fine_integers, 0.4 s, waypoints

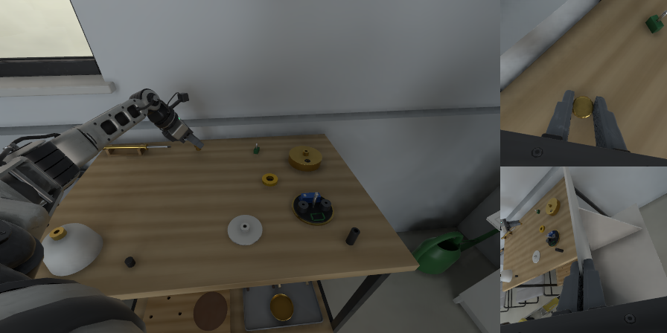R 481 -454 1151, 34 68 -65, 50 -72 -49, 3. L 548 517 850, 53 -24 -81, -41 -91 0, 24. Base. Head 31 39. Camera 114 44 1241, 67 40 -63, 52 -86 0
48076,-45391,115150,-23277,-4774,-6820,268,54835,51667,84957,28053,-6024,9056,2431,0,0,0,5415,6800

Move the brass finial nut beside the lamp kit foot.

48022,-45420,115207,-23243,-4750,-6799,0,59956,36645,88228,27146,-8030,8757,1517,0,0,1,5406,6799
